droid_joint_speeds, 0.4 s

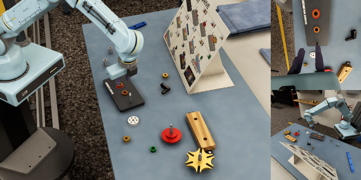R joints -22 48 -27 74 -1 91 -12, 630 99 129, -22 9 -97, 40 92 0, 31. Torso joints 535. Camera 1344 -786 1064, -46 60 -66, 83 56 -7

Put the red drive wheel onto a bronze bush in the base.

[0.30, 0.28, -0.20, -0.50, 0.50, 0.45, 1.05, 0.56, 0.000]
